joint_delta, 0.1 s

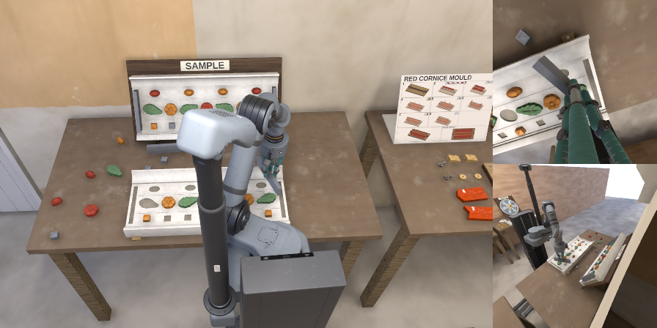R joints -58 87 32 107 -11 47 -63, 459 -44 125, 1 1 -100, 35 -94 0, 22. Torso joints 822. Base. Camera -488 156 1314, 64 -7 -76, -9 -100 2

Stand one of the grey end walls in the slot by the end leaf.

R505568493552503450550491 B500500500
